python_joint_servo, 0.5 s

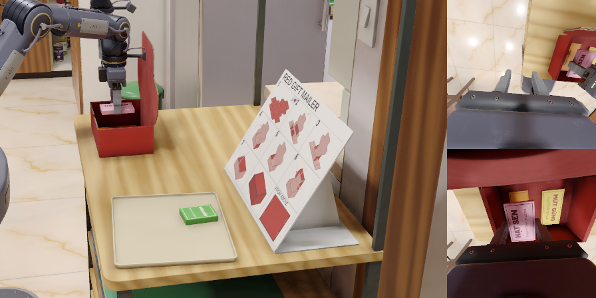R joints -43 52 -6 66 -11 75 43, 480 103 87, 0 0 -100, -1 -100 0, 55. L joints -11 17 -13 81 -16 81 2, 469 294 174, 0 0 -100, 3 -100 0, 44. Torso joints 384. Base. Camera 257 -1865 816, 24 88 -40, 97 -25 3
right.servo_j([-0.748, 0.912, -0.108, 1.149, -0.196, 1.310, 0.750])
right.gripper.move(0.055)
left.servo_j([-0.189, 0.301, -0.235, 1.421, -0.285, 1.420, 0.036])
left.gripper.move(0.044)
torso.move(0.384)
base.move(0.000, 0.000, 0.000)

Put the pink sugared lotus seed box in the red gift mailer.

right.servo_j([-0.719, 0.982, -0.113, 1.213, -0.202, 1.172, 0.750])
right.gripper.move(0.065)
left.servo_j([-0.189, 0.301, -0.235, 1.421, -0.284, 1.420, 0.036])
